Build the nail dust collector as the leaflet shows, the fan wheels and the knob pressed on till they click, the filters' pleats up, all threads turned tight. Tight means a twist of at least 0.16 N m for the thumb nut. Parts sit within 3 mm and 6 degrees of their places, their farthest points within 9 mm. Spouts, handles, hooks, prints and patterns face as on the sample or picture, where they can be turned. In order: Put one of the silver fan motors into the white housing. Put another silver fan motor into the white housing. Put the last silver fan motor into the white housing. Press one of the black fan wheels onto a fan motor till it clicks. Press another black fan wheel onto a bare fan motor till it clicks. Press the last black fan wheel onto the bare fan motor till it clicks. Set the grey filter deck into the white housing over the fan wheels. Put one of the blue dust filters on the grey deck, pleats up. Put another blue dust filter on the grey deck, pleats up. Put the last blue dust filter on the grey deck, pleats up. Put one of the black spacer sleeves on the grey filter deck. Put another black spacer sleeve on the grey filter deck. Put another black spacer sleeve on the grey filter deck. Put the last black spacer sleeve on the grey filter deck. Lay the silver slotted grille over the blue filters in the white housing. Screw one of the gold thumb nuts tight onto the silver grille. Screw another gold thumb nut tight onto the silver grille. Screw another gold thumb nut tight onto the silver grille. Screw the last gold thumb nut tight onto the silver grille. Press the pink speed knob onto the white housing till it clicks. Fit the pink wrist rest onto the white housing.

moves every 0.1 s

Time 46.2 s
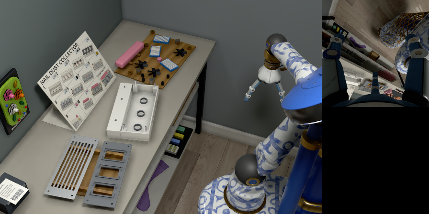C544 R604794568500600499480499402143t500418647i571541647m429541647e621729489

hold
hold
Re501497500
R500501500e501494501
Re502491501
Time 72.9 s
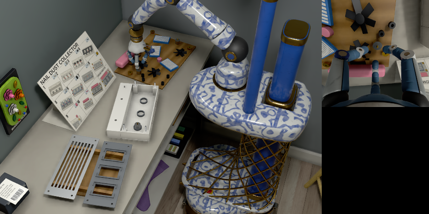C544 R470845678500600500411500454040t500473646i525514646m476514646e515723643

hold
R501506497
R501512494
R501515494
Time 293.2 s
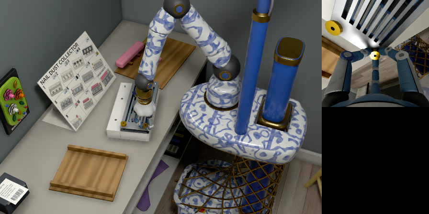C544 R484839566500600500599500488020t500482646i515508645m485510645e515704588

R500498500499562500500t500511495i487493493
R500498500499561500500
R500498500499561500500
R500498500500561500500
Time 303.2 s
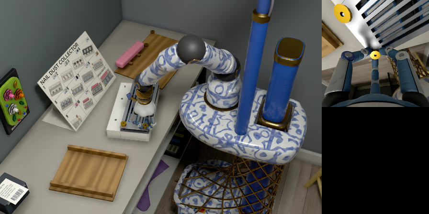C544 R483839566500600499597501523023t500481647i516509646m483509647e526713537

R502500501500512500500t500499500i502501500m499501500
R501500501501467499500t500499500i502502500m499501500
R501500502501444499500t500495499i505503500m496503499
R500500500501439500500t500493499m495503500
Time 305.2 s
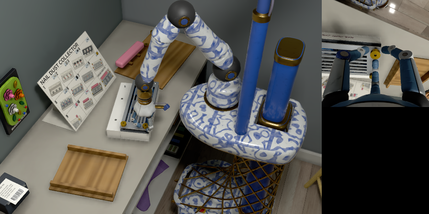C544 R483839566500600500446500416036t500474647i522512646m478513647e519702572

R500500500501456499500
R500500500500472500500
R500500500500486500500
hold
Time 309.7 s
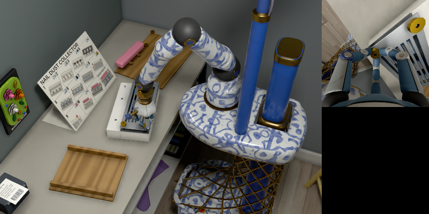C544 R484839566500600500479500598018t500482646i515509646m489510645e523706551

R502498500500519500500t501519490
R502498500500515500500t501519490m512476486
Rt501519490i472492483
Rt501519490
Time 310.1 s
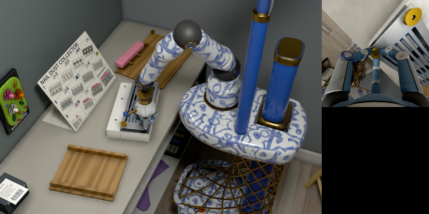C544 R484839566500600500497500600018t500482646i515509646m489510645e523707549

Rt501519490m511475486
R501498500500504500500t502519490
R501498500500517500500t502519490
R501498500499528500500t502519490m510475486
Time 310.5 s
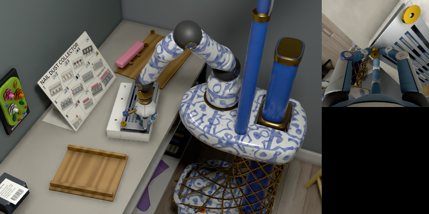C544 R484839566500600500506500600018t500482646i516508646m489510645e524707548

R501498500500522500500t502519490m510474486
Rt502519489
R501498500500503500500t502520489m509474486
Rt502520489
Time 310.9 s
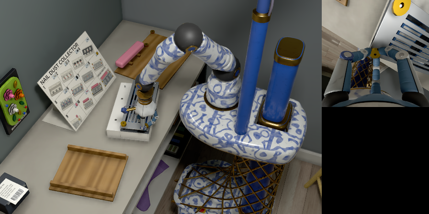C544 R484839566500600500524500597018t500482646i516507646m489510645e524708546

Rt501515493i479492488m510481490
Rt500505498i492499497m503494498
R501497500t500499500i500501500m499500500
R500497500t500499500i500502500m498500500
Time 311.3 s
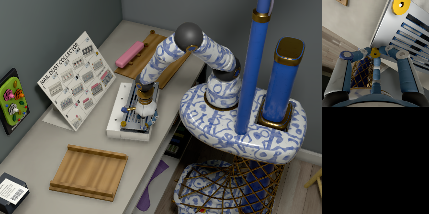C544 R484839566500600500525500597022t500480646i519507646m489512645e524708546

R500497500t500498500i500502500m497500500
Rt500498499i500502499m497500499
R500498500t500495499i503503499m493502500
R500498500t500496500i504504500m492502501
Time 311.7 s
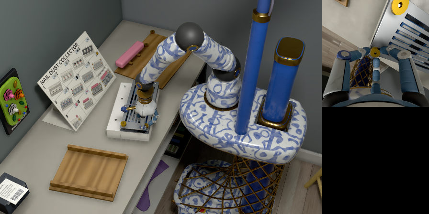C544 R484838566500600500525500597026t500477646i520509646m486512645e525708546

R500498500i503503501m493501502
R500494500m495500501
R500490502
R500486511i500501500
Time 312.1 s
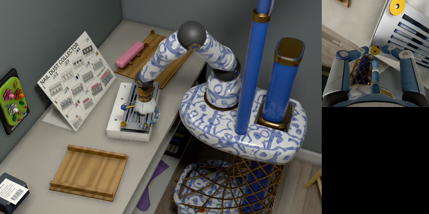C544 R484835567500600500525500597035t500474646i523512647m478513646e527706546

R498484522
R496486533
R496490539
R496494538
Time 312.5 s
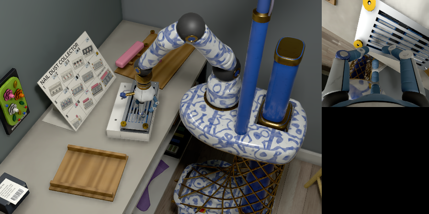C544 R482830581500600499525501597036t500474646i523513647m478513646e526703553

R497497534e489502512
R497498528
R498498521
R499499512
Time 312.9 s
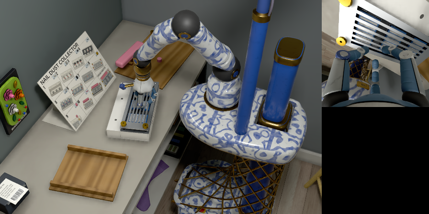C544 R481829591500600499525501597036t500474646i523513647m478513646e522704558

R500500504
hold
hold
B500497500
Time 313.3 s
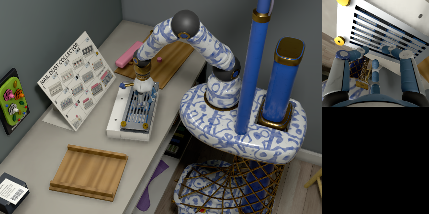C544 R481829592500600500525500597036t500474646i523513647m478513646e522704558

B500491500
B500481500
B500470499
B500460499
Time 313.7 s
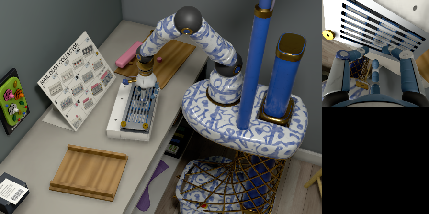C544 R484829600500600500526500597036t500474646i523513647m478513646e524704565

B500453500
B500448500
B500444499
B500441499
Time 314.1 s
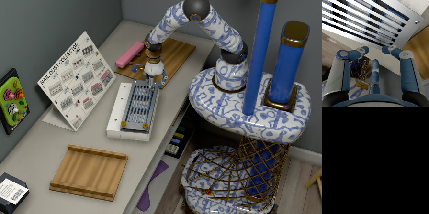C544 R492829619500600500526500597036t500474646i523513647m478513646e532704585

B500441499
B500443500
B500447500
B500453499
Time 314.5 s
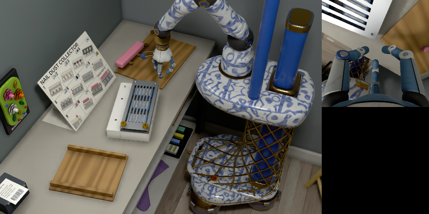C544 R502829644500600500526501597036t500474646i523513647m478513646e542704608

B500460499
B500468500
B500478500
B500489500
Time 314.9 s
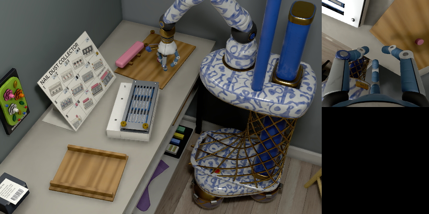C544 R507829655500600499526501597036t500474646i523513647m478513646e547704621

hold
hold
hold
hold
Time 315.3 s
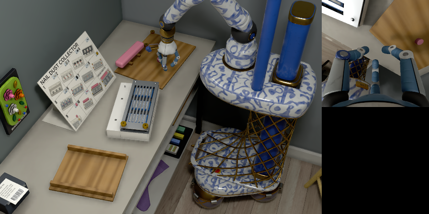C544 R507829655500600500526500597036t500474646i523513647m478513646e547704622

R498501511500494500500
R496503522500487500500
R493505536500479500500
R492506545501472500500
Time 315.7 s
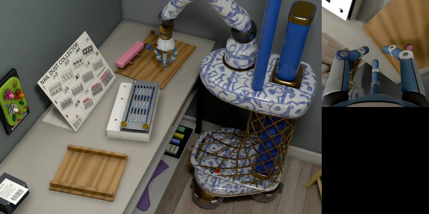C544 R504831666500600499503501600036t500474646i523513647m478513646e543705628

R490508554501465499500
R490509558501460499500
R489508560500457500500
R490507559500456500500e486514545
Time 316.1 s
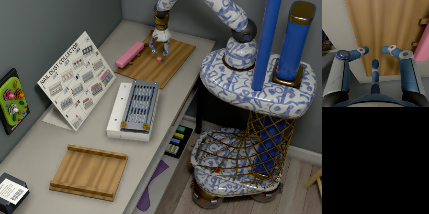C544 R499834690500600499447501585036t500474646i523513647m478513646e534709646

R490508558501455500500
R490508556501455500500
R490508556501455500500
R490508556501455500500
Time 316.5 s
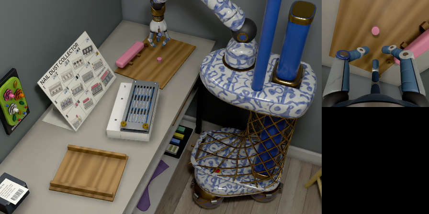C544 R495838714501600499406501535036t500474646i523513647m478513646e530717666

R490508555501455500500
R490507556501456500500
R489508558501456500500e501529542
R489509558501456500500e502534542
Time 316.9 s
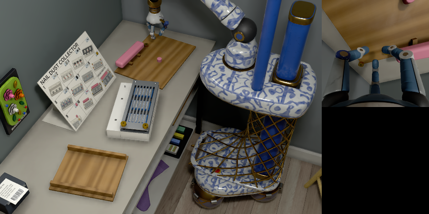C544 R490842738501600499404500471036t500474646i523513647m478513646e530728685

R490510555501459500500e503538540
R491510552501464500500
R491510544501471500500
R492510535501477500500
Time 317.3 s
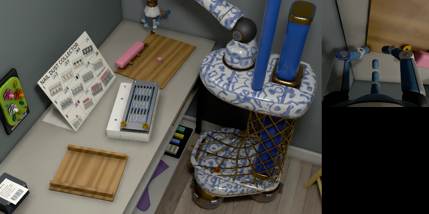C544 R486846759501600499429500429036t500474646i523513647m478513646e532745700

R494511524501483500500
R496511515500488501500
R497507507500494501500
hold
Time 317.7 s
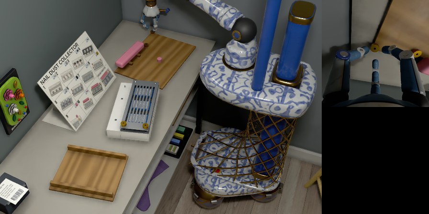C544 R485850764500600499440499420036t500474646i523513647m478513646e533757706

R500499500501500500500
R500499500
hold
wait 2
R501504500
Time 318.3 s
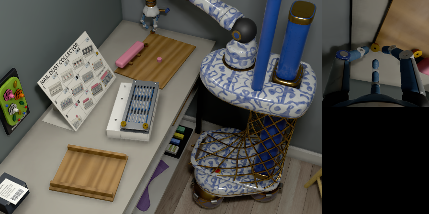C544 R485850764500600500440500420036t500474646i523513647m478513646e533756706

R502509500
R502511500
R501511500
R501510500
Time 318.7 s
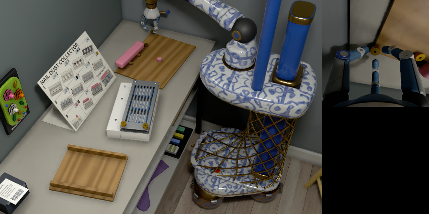C544 R485854764500600500440500420036t500474646i523513647m478513646e533759706

R500508500
R500505500
R500503500
hold
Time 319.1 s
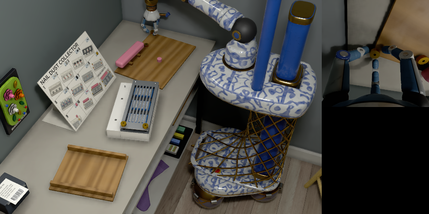C544 R486856764500600500440500420036t500474646i523513647m478513646e533760706

hold
R500500500
hold
Rt500502500i498499500m502499500
Rt500508500i493496500m507496500
Rt500511500i490494500m510494500
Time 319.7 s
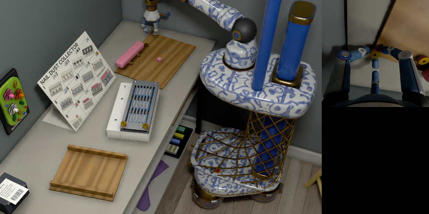C544 R485857764500600500440500420028t500479646i519511647m481511647e533761706

Rt500502500i498499500m502499500
Rt500503498i494497497m506497497
Rt500507495i489494493m511493493
R500498500t500511494i485491491m515491491
R500491500t500508496i489494494m511493494
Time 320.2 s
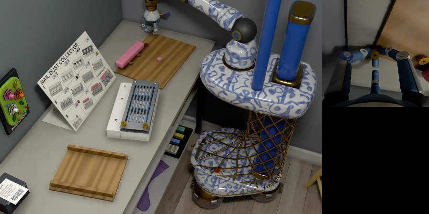C544 R485857764500600500440500420020t500482645i515509645m485509645e533760706

R500482497500498500500t500506498i492495496m508495496
R498472487500492500500
R497467473500485500500
R494471457500480500500t500507497m509495496
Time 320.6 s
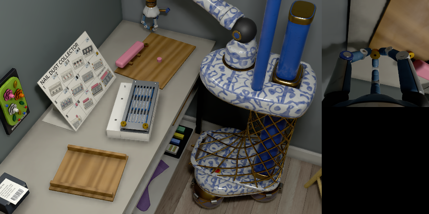C544 R485846759499600500450500414020t500481646i515509645m485509645e533748703

R492478445499476499500t500509496i490494495m511494495
R491485438499473499500t500508497i492495496m509495496
R491490436500472499500t500509496i490494495m511494494
R491492436500471499500t500510495i488493494m512493493e499471470
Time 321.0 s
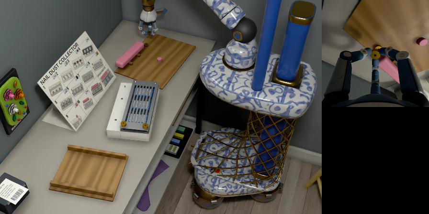C544 R482839734500600501485500401020t500482646i516509645m485509645e533729691

R490493436499470499500m513492493e499476471
R490494436499470499500
R491494436499470499500i487493493
R491493436499469500500
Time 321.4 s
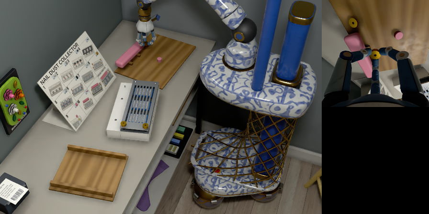C544 R479837710500600500524500403020t500482645i516509645m485509645e533720679

R490493437500469500500t500509496i489493494m511493494
R491494437500470499500t500507497i491494495m509494495
R490494436500471499500t500506497i492495496m508495496
R491493436499471500500
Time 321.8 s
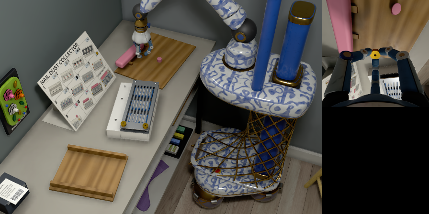C544 R475834683500600501564500423020t500482645i516509645m485509645e533715669

R491493437499472500500e497494476
R491494440500475500500t500507497
R491494443500477500500
R493494451499481500500
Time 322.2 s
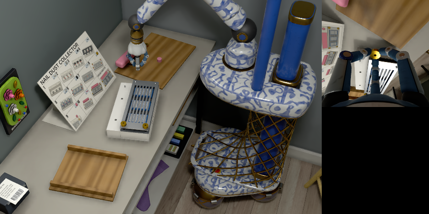C544 R471831654500600500590501457020t500481645i516509645m485509645e532713659

R494495460499485500500
R496497470500490500500
R497498479500493500500
R499499489
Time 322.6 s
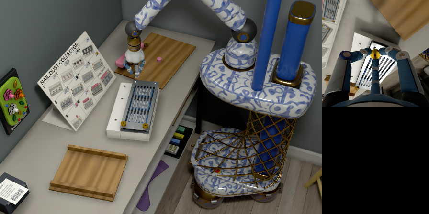C544 R470830641500600500596500473020t500481645i516509645m485509645e530713654

R499499497499499500500
R500500500
hold
hold
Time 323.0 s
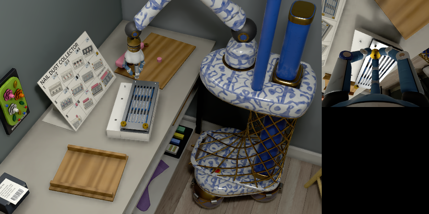C544 R469830640500600499597500474020t500481645i516509645m485509645e530713654

hold
hold
R500507500
R500514500
R500516500
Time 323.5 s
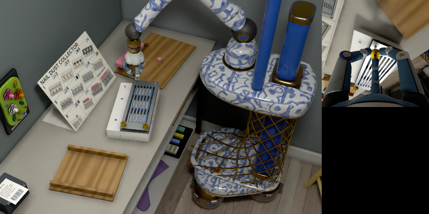C544 R469833640500600499597500474020t500481645i516509645m485509645e529715654

R500513500
R500509500
R500505501501500500500
R500503501
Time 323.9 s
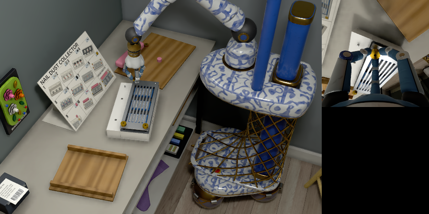C544 R469837640500600500597500474020t500481645i516509645m485509645e527717654

R500503500
R500503500
R500503500
R500502500
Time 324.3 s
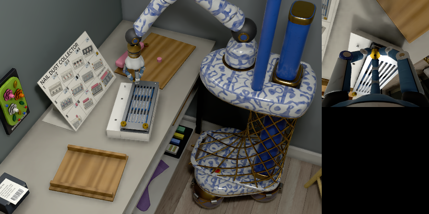C544 R469838640500600500597500474020t500481645i516509645m485509645e526718653

R500502500
hold
Ri493495496m507495496
Rt500508497i491494496m509494496
Rt500510496i490493495m510493495
R500500500500504500500t500511495i488492493m512492493
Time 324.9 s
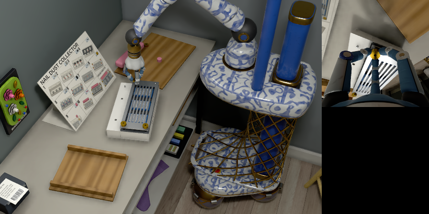C544 R469839640500600500596500473020t500482645i516508645m485509645e526718653

R500500500499524500500
R500501500499546500500t500509496i490494495m509493495e500498482
R500500500499558500500t500507497i492495496m507495496
R500500500499560500500t500509496i490494495m509494495
